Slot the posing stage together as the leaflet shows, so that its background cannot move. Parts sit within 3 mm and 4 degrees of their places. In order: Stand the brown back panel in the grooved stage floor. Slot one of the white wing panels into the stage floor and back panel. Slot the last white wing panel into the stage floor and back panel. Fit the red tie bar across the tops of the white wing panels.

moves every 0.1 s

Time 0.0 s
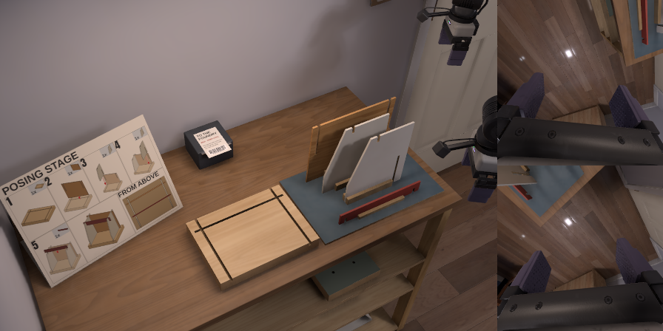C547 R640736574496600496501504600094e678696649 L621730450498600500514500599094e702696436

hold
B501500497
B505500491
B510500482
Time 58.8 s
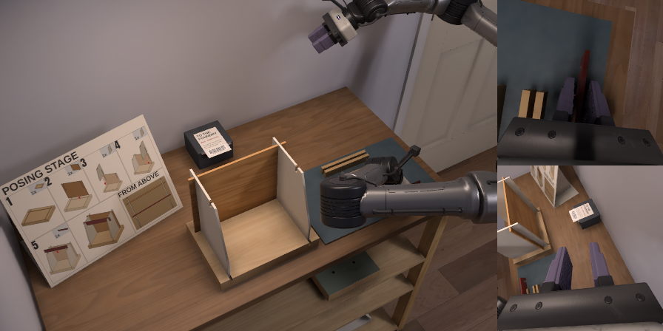C547 R544729577420557481477500597028e653723620 L614814517555579528546500411019e551738443

hold
L500500499500500500481
hold
hold
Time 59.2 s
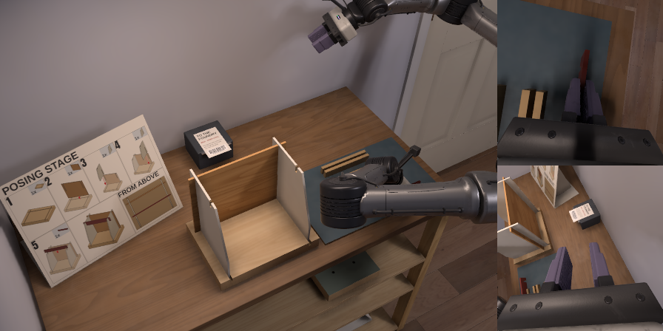C547 R544729577420557481477500597028e653723620 L614814516555579528546500411006e551738443

hold
L500498500
L500488500
L500477500
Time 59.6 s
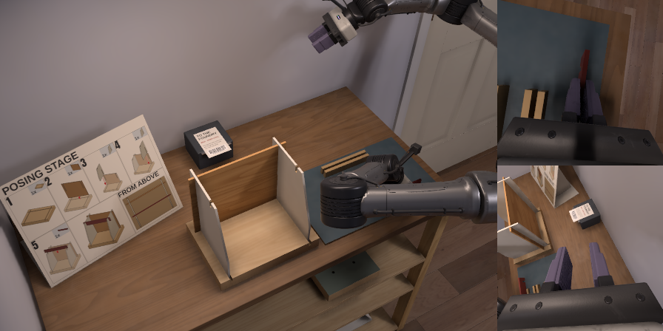C547 R544729577420557481477500597028e653723620 L614811516555579528546500411006e551737442

L499474500
L500478500
L500487501
L501496500
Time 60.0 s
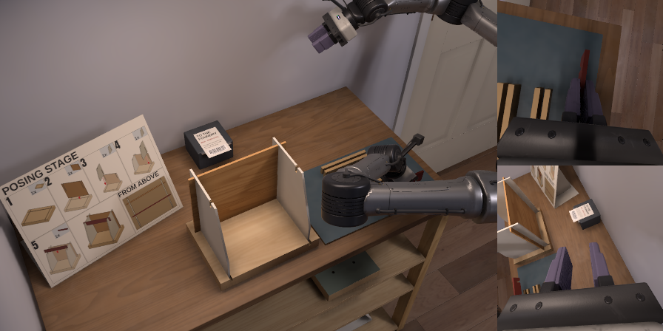C547 R544729577420557481477500597028e653723620 L614803516555579528546500411006e551732440

hold
L500500500
L498497501
L494485502
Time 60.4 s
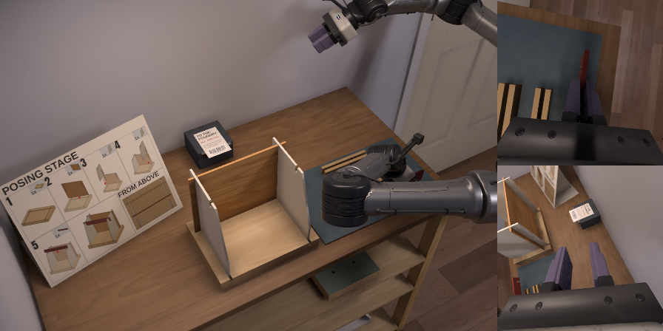C547 R544729577420557481477500597028e653723620 L613802517555578528546500411006e551731440

L490471504e502482494
L488459508
L489451512
L490448512
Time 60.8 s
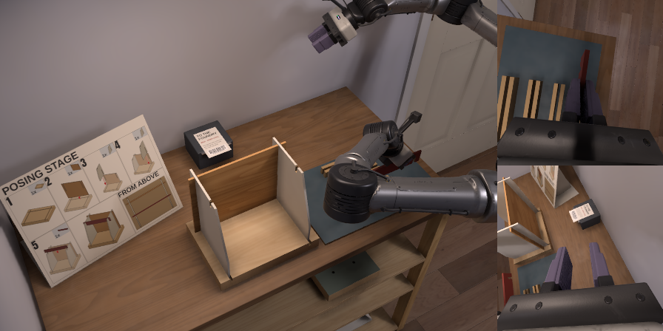C547 R544729577420557481477500597028e653723620 L608783520555579528546500411006e552723436

L490448511
L487448510e505476496
L483449507e505478492
L477453501e505484487
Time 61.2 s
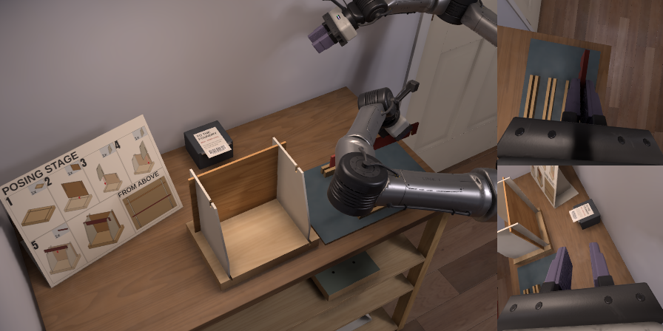C547 R544729577420557481477500597028e653723620 L602760524555579528546500411006e554713434

L470457496500499500500e505489482
L463464490e505494478
L459471486e505497478
L455478482e505500478
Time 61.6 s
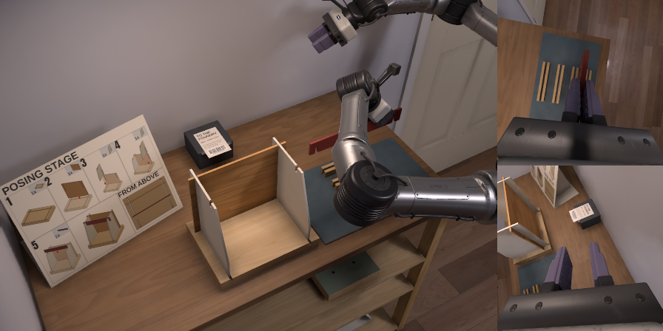C547 R544729577420557481477500597028e653723620 L585745519555578529547501411006e556709425

L453484479
L452490477
L452495476
L451498476e503505486
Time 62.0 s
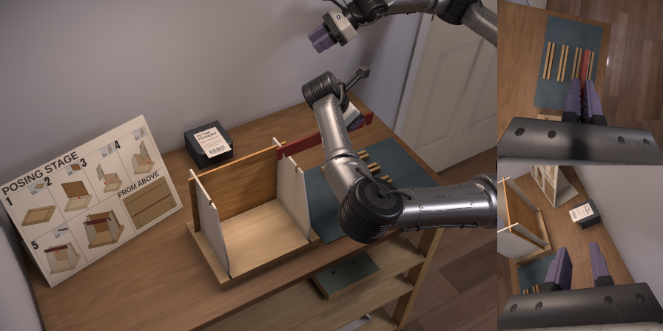C547 R544729577420557481477500597028e653723620 L564741509555578529546501411006e557712417

L451501475e502504490
L451504475e501506493
L452507475e500507496
L453509474e499507499
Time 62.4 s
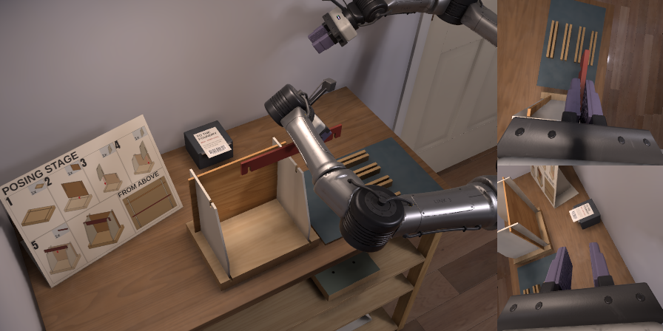C547 R544729577420557481477500597028e653723620 L543742498555578529546501411006e558715413

L453511474e498506502
L455515476
L462518479499499501500
L475520486
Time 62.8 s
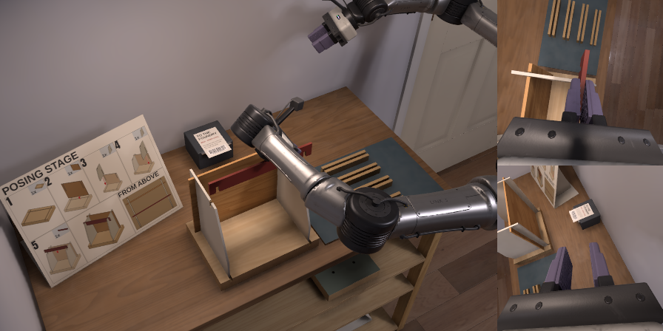C547 R544729577420557481477500597028e653723620 L526748488555578530547501412006e557718415

L488519494
L496513499
hold
hold
hold
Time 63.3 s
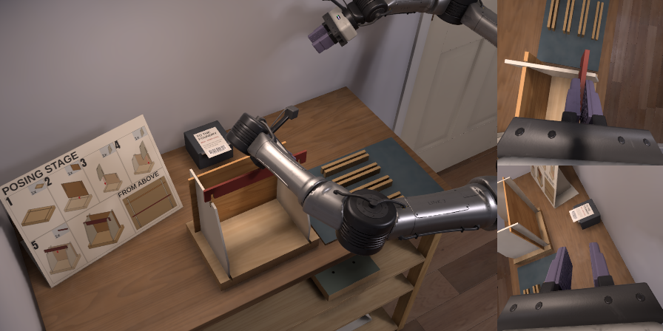C547 R544729577420557481477500597028e653723620 L524752487554579529547500412006e556720415

hold
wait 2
L499504499
L497507498
L498506498
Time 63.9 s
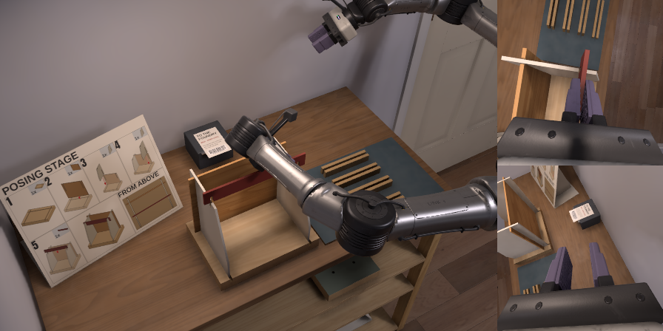C547 R544729577420557481477500597028e653723620 L523754486554579529547500412006e556721415

L499504499
L500503500
L500503500
L500503500
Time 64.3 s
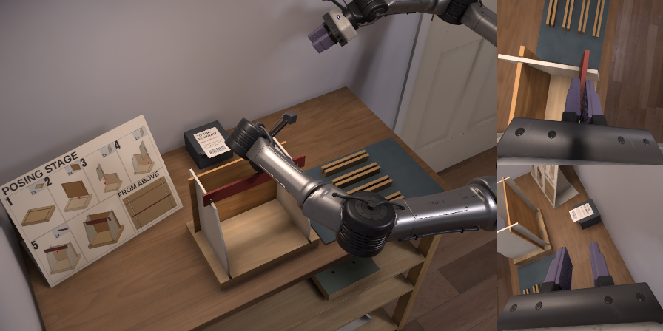C547 R544729577420557481477500597028e653723620 L523755486554579529547500412006e556721415

L500503500
hold
hold
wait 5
L500504500
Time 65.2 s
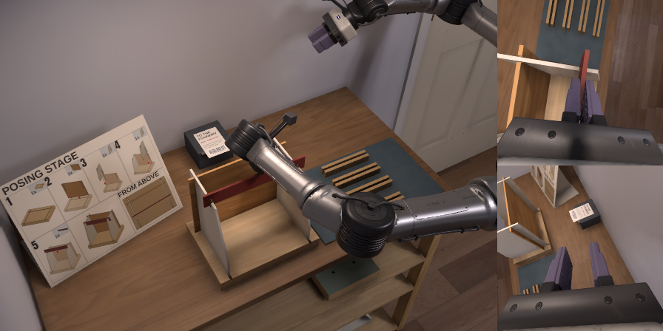C547 R544729577420557481477500597028e653723620 L523756486554579529547500412006e556722415

L500508500
L500508500
L500504500
L500502500
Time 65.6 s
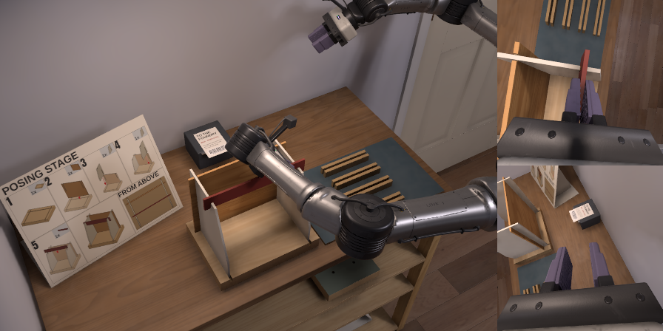C547 R544729577420557481477500597028e653723620 L523759486554579529547500412006e556723415

L500503500
L500504500
L500503500
L500502500
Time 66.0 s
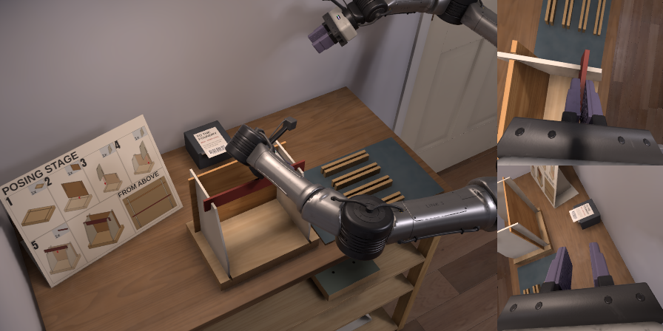C547 R544729577420557481477500597028e653723620 L523760486554579529547500412006e556723415

hold
hold
hold
L500503500
L500507500
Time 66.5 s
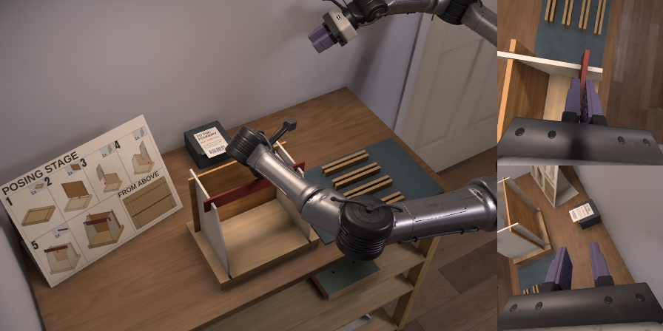C547 R544729577420557481477500597028e653723620 L523761486554579529547500412006e556724415

L500508500
L500506500500500499523
L500503500
Le500496501
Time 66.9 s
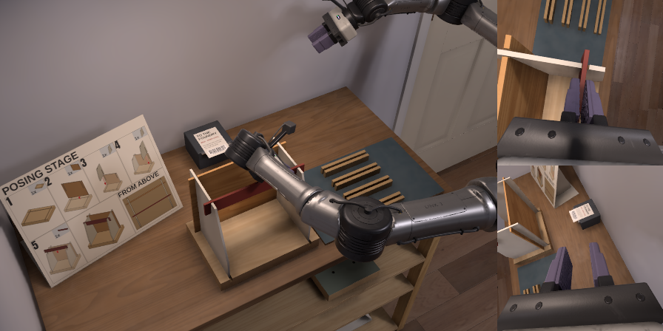C547 R544729577420557481477500597028e653723620 L523763486555578529547500412012e556725415

hold
hold
hold
hold
hold
